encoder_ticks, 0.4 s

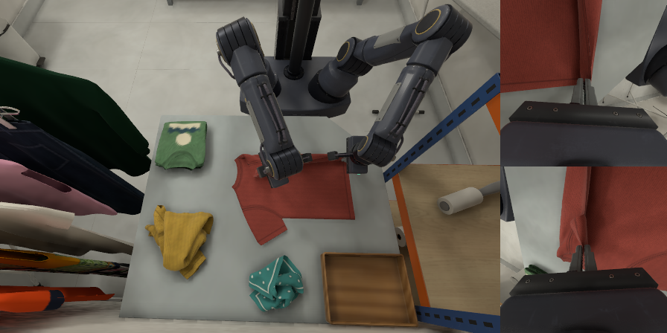R joints -20 47 -4 71 -17 90 -90, 487 -119 60, -33 -15 -93, 85 37 -36, 4. L joints -4 38 10 89 -19 82 -64, 427 147 39, -38 0 -93, -93 -1 38, 2. Torso joints 385. Base. Camera 830 -150 817, -42 -3 -91, -3 100 -2
1825,2581,1999,2857,1850,3073,1026,4,1998,2475,2162,3058,1834,2977,1315,2,385,0,0,2048

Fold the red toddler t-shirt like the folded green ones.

1833,2655,2006,2796,1812,3095,951,1,2004,2515,2158,3024,1838,2999,1306,0,385,0,0,2048
